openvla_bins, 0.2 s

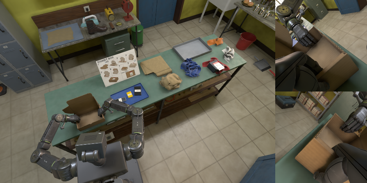R -335 234 1439, 1 53 85, -92 35 -20, 4, tips 13 32 103, 19 48 104, 3 48 103, -10 49 101, -22 49 92. L -553 285 1365, 1 53 85, -91 35 -21, 6, tips 12 -28 104, 17 -46 105, 4 -46 105, -10 -46 102, -23 -46 92. Base. Camera 2177, -1 -53 -85

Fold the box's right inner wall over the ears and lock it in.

128 128 128 128 128 128 0 128 128 128 128 128 128 128 128 128 128 128 128 128 128 128 128 128 128 128 128 128 0 128 127 128 128 128 128 128 128 128 128 128 128 128 129 128 128 128 128
